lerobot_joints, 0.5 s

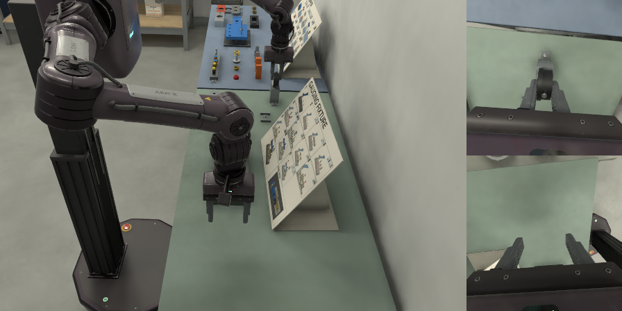R joints 111 76 -129 104 -71 0 26, 412 -416 1043, 0 0 -100, -100 0 0, 70. L joints 89 39 -125 54 -59 19 21, 580 397 974, 0 0 -100, 100 0 0, 21. Torso joints 902. Base. Camera 421 -1049 1754, 0 77 -64, 100 2 3
{"right_j1.pos": 111.3, "right_j2.pos": 76.1, "right_j3.pos": -129.3, "right_j4.pos": 103.7, "right_j5.pos": -70.7, "right_j6.pos": 0.2, "right_j7.pos": 25.7, "right_grip.pos": 64, "left_j1.pos": 88.9, "left_j2.pos": 38.7, "left_j3.pos": -125.0, "left_j4.pos": 54.2, "left_j5.pos": -59.4, "left_j6.pos": 19.2, "left_j7.pos": 21.2, "left_grip.pos": 19, "t1.pos": 902.0, "forward.pos": 0.0, "left.pos": 0.0, "turn_left.pos": 0.0}

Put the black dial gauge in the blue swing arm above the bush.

{"right_j1.pos": 111.3, "right_j2.pos": 76.2, "right_j3.pos": -129.3, "right_j4.pos": 103.7, "right_j5.pos": -70.7, "right_j6.pos": 0.2, "right_j7.pos": 25.6, "right_grip.pos": 64, "left_j1.pos": 94.8, "left_j2.pos": 41.6, "left_j3.pos": -124.0, "left_j4.pos": 59.0, "left_j5.pos": -64.7, "left_j6.pos": 18.5, "left_j7.pos": 20.8, "left_grip.pos": 0, "t1.pos": 902.1, "forward.pos": -0.2, "left.pos": 0.0, "turn_left.pos": 0.0}
